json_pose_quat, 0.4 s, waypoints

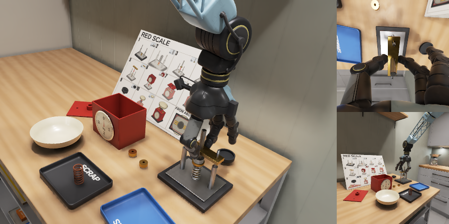R 622 -471 123, 3 0 -100, 91 -42 3, 22, tips 0 -24 175, 30 94 176, 0 22 177, -30 95 177. Camera 72 -541 514, 84 25 -49, 34 -94 9
{"arm": {"position": [0.622, -0.471, 0.123], "rotation": [0.007, 0.843, 0.538, 0.014], "gripper": 0.022, "thumb": [0.000, -0.024, 0.175], "index": [0.030, 0.094, 0.176], "middle": [0.000, 0.022, 0.177], "ring": [-0.030, 0.095, 0.177]}}

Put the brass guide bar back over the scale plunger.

{"arm": {"position": [0.622, -0.471, 0.105], "rotation": [0.008, 0.842, 0.538, 0.014], "gripper": 0.007, "thumb": [0.000, -0.010, 0.171], "index": [0.030, 0.095, 0.176], "middle": [0.000, 0.001, 0.170]}}
